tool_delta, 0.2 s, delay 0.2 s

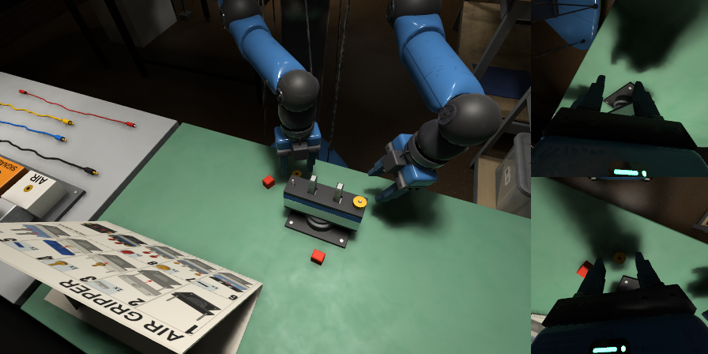R 34 542 433, 0 100 0, 100 0 9, 53. L 206 508 346, -30 94 16, 7 19 -98, 50. Base. Camera 1433, -7 80 60, 100 8 0

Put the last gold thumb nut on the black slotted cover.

R500500506500500500492 L500499501500500500500 B500500500
